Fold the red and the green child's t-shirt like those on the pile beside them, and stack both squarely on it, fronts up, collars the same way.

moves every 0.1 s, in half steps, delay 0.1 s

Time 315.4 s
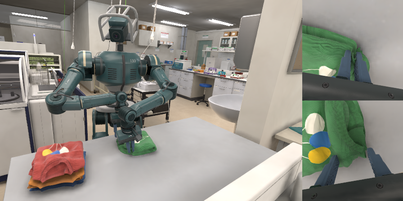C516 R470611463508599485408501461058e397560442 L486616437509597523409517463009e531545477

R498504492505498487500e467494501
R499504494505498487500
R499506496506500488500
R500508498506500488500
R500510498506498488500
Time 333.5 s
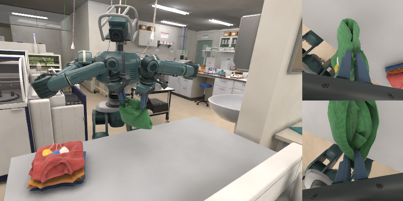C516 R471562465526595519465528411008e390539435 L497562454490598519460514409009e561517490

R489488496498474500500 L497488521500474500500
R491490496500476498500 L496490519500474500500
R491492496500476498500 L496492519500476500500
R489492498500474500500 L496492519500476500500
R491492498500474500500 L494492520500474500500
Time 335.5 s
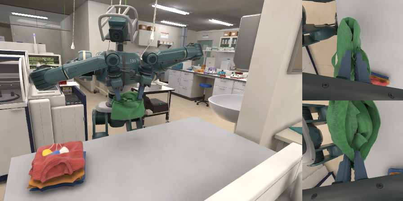C516 R464557462506594532536528411008e391531433 L491557473479598508533514407008e567491505

hold
hold
hold
hold
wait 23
B501498500
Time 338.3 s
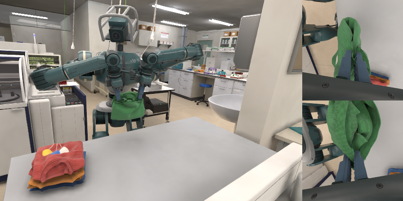C516 R464557462506594532536528411008e391531433 L491557473479598508533514407008e567492505

B501494500
B502490500
B503486500
B504482500
R500500500 B505478501
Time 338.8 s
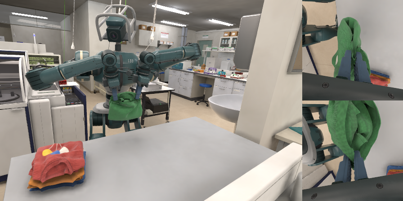C516 R459557459506594532536528411008e386531430 L486557469479598508533514407008e562492502

B506475501
B507473500
B507470500
B508468500
B508466501
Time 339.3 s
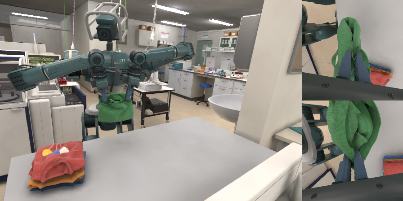C516 R446557451506594532536528411008e373531421 L473557461479598508533514407008e549492493

B508464501
B509462500
B509461500
B509461500
B509461501
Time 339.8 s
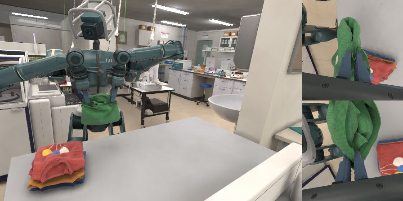C516 R429557439506594532536528411008e356531410 L456557449479598508534514407008e531491482

B509462501
B509462501
B509463500
B508464500
B508466500
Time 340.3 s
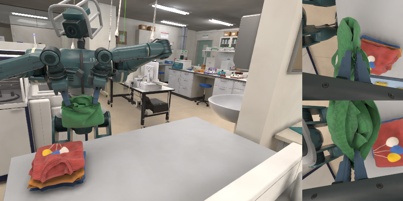C516 R412557428506594532536528411008e339531398 L438557438479598508534514407008e514491471

B507469500
B507471500
B506474501
B506477501
B505480500
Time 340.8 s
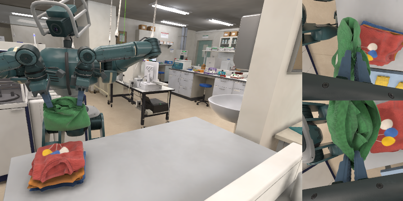C516 R398557419506594532536528411008e326531389 L425557429479598508534514407008e501491463

B504484500
B503488500
B502491500
hold
hold
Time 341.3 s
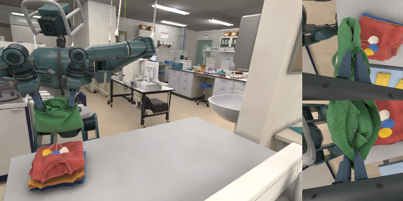C516 R394557416506594532536528411008e321531386 L420557426479598508534514407008e496491459

hold
hold
hold
hold
hold
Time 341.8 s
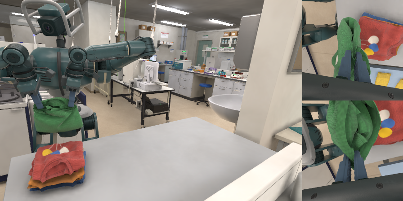C516 R394557416506594532536528411008e321531386 L421557426479598508534514407008e496491459

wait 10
R502502498 L502502498
R505506493 L505506493
R508512488 L508512488
R509516484 L509516486
R508518482 L511520483
R508520482 L510522481
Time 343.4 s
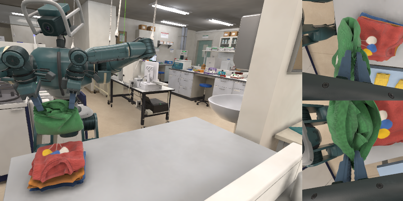C516 R395560413506594533536528411008e322532386 L422559424479598508534514407008e497494458

R509524484498500498500 L508524482498500500500
R509526486 L509526484
R508526488 L508526488
R506526488 L506528488
R504528489 L504530491
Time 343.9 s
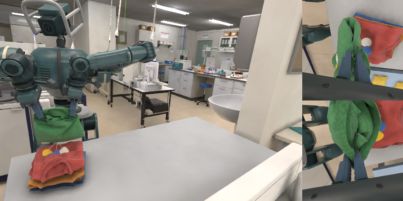C516 R398567409506595532536527411008e322535387 L425567419479598507534514407008e497498456

R502530491 L504530491
R504528489 L504528489502498500500
R505526487502500500500 L505526487502498502500
R506526482504500501500 L506524482505500503500
R508524480 L508524480505500503500
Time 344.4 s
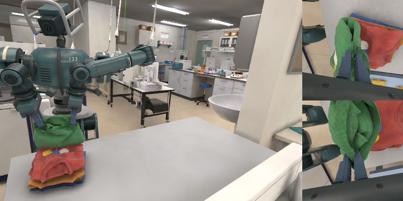C516 R398574406506594533536529411008e322539387 L426574416478597508534515407008e497502454

R510522479502498502500 L508522480504500501500
R510522479504498501500 L508522480506500501500
R509522477504500501500 L509522477507500503500
R507520478504500501500 L509522477507500503500
R509518477504498501500 L509520477505500503500
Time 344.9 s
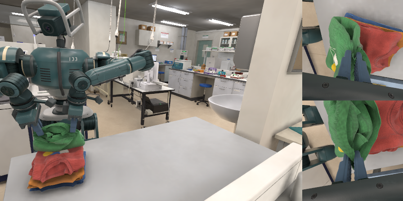C516 R401580400505593536536532412008e325541388 L428580411476596514533521408008e495507450

R509518477504498501500 L507518478505500503500
R508518480504500501500 L508516480505500503500
R506516482504500501500 L506514482504500501500
R507510486502500502500 L505510487504500501500
R506506490 L504508489
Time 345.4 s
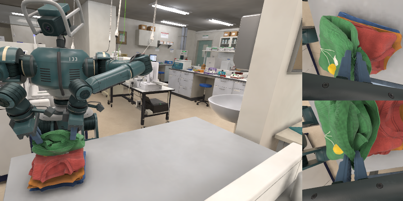C516 R403585395503591540536537414008e328543388 L430585405475595519532526409008e493511447

R503504493
hold
hold
hold
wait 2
R500498500
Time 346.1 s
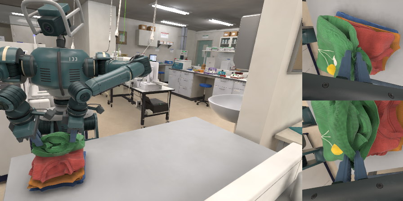C516 R403585394503591540536537414008e328543388 L430585404474595519532527409008e493512447

hold
R500498500502498500500
hold
hold
L500500500502500500500
R500502498 L502500498
